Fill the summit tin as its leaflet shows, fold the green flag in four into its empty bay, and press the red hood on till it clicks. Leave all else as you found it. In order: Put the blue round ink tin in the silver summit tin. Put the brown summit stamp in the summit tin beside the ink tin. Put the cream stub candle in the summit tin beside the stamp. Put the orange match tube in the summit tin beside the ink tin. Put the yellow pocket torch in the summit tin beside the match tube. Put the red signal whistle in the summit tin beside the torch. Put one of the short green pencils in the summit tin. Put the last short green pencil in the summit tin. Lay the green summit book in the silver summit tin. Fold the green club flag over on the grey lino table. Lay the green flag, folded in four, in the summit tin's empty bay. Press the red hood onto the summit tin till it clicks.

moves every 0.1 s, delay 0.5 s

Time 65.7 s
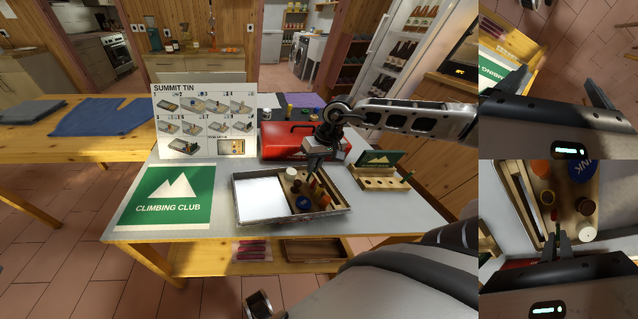C543 R561600343500600500401500487009e613532295 L394574259500600500409500459110e377525189 E476543

hold
hold
R500500500500500500510
hold
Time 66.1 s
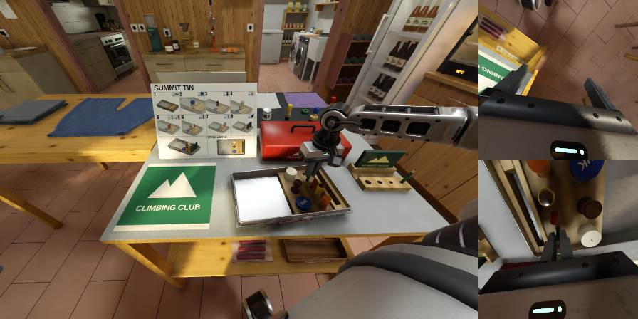C543 R561606344500600500401500487009e613533296 L394574259500600500409500459110e377525189 E476543

hold
hold
R500498500
R500488500
R501475500
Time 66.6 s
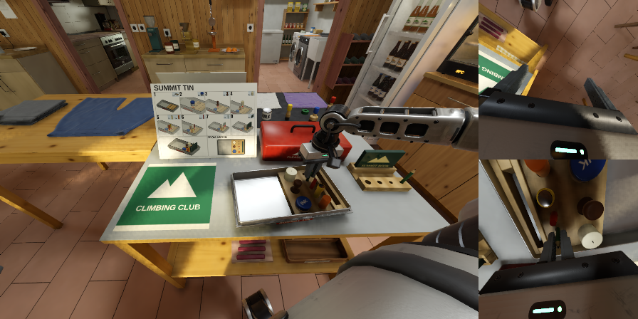C543 R561606344500600500401500487018e612533296 L394574259500600500409500459110e377525189 E476543

R503464500
R507460499500501500507
R518468499499506500500
R530479499499510500500
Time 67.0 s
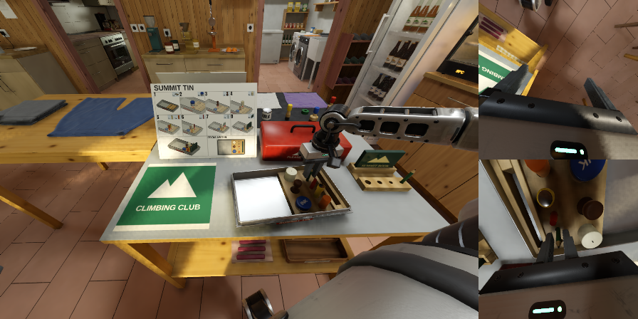C543 R561606344500600500401500487019e612533296 L394574259500600500409500459110e377525189 E476543

R542490500500514500500e511508475
R550496499500516499500e511511472
R553498499500517499500e509512473
R553498499500517500500
